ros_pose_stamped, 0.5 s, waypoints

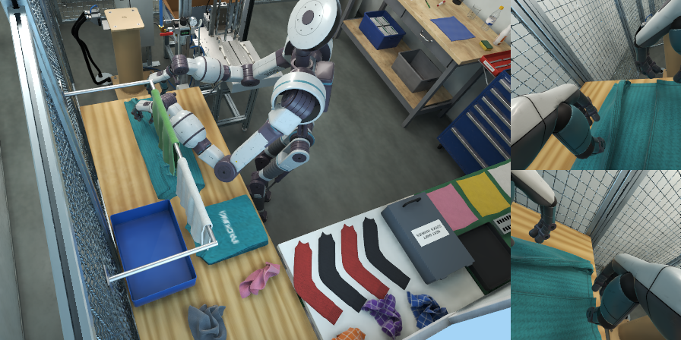R 772 -49 72, 5 0 -100, 98 20 5, 35, tips 21 30 153, 30 86 154, 6 86 154. L 757 162 81, 7 -1 -100, -99 10 -7, 36, tips 21 -29 153, 30 -86 154, 6 -86 155. Base. Camera 196 1384 1669, -4 -57 -82, -96 -20 19
right_pose: {position: {x: 0.7724, y: -0.0494, z: 0.0719}, orientation: {x: 0.631, y: 0.775, z: 0.016, w: 0.021}}
right_gripper: {position: 0.0352}
right_thumb: {thumb_x: 0.0214, thumb_y: 0.0302, thumb_z: 0.1528}
right_index: {index_x: 0.0298, index_y: 0.0856, index_z: 0.1542}
right_middle: {middle_x: 0.0058, middle_y: 0.0860, middle_z: 0.1542}
left_pose: {position: {x: 0.7572, y: 0.1624, z: 0.0815}, orientation: {x: -0.671, y: 0.740, z: -0.025, w: 0.024}}
left_gripper: {position: 0.0365}
left_thumb: {thumb_x: 0.0212, thumb_y: -0.0294, thumb_z: 0.1534}
left_index: {index_x: 0.0299, index_y: -0.0863, index_z: 0.1544}
left_middle: {middle_x: 0.0056, middle_y: -0.0863, middle_z: 0.1547}
base: {forward: 0.0000, left: 0.0000, turn_left: 0.000}

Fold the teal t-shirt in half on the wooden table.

right_pose: {position: {x: 0.7468, y: -0.0785, z: 0.0625}, orientation: {x: 0.739, y: 0.673, z: 0.013, w: 0.013}}
right_gripper: {position: 0.0354}
right_thumb: {thumb_x: 0.0216, thumb_y: 0.0307, thumb_z: 0.1526}
right_index: {index_x: 0.0297, index_y: 0.0857, index_z: 0.1542}
right_middle: {middle_x: 0.0058, middle_y: 0.0859, middle_z: 0.1539}
left_pose: {position: {x: 0.8364, y: 0.1444, z: 0.0688}, orientation: {x: -0.614, y: 0.789, z: -0.029, w: 0.025}}
left_gripper: {position: 0.0364}
left_thumb: {thumb_x: 0.0213, thumb_y: -0.0293, thumb_z: 0.1533}
left_index: {index_x: 0.0299, index_y: -0.0864, index_z: 0.1544}
left_middle: {middle_x: 0.0057, middle_y: -0.0856, middle_z: 0.1548}
base: {forward: 0.0000, left: -0.0001, turn_left: 0.000}
